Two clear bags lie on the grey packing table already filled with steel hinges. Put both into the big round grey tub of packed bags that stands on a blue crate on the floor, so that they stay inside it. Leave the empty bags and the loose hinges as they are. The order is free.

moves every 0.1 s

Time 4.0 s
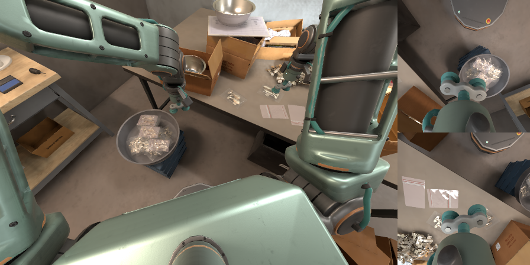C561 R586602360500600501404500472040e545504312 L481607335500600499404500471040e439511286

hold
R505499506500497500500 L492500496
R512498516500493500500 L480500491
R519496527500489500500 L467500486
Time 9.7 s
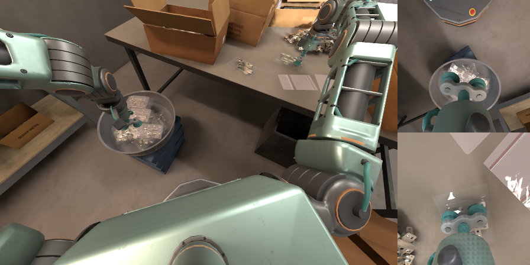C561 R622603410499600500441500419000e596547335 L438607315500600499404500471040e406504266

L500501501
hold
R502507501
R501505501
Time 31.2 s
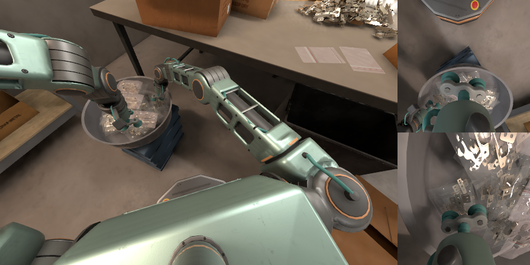C561 R439648389460592499418464455040e509574331 L438607315500600499404500471040e406504266

R501497499
R506487497
R512477494
R519468490
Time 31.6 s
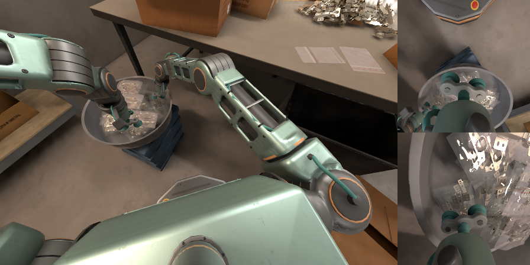C561 R442642387460592500418464455040e510565332 L438607315500600499404500471040e406504266

R524466487
R530468484
R534472482
R536474481
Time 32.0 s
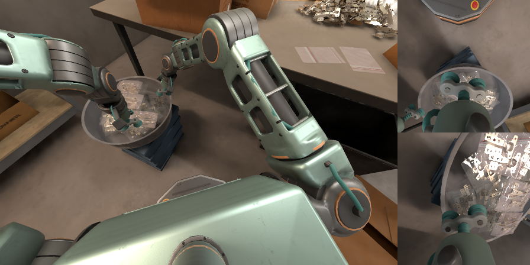C561 R455629380460592500418464455040e516541328 L438607315500600499404500471040e406504266

R536477481
R533481483
R526485487
R514491493
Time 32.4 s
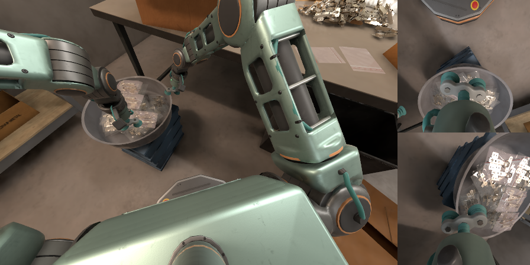C561 R467622374460592500418464455040e522526323 L438607315500600499404500471040e406504266

R505497498
R501500500
hold
hold
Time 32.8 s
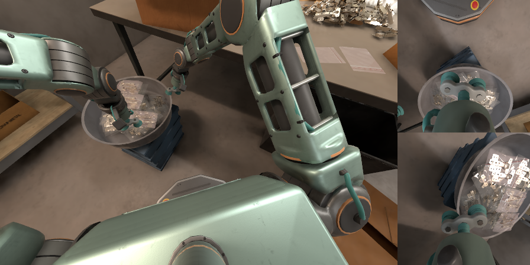C561 R468622374460592499418464455040e523525323 L438607315500600499404500471040e406504266

hold
hold
hold
hold
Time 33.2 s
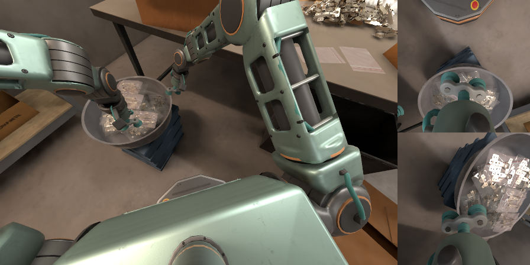C561 R468622374460592499418464455040e523525323 L438607315500600499404500471040e406504266

hold
hold
hold
hold
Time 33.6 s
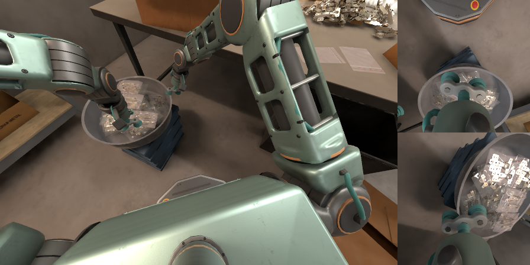C561 R468622374460592499418464455040e523525323 L438607315500600499404500471040e406504266

done
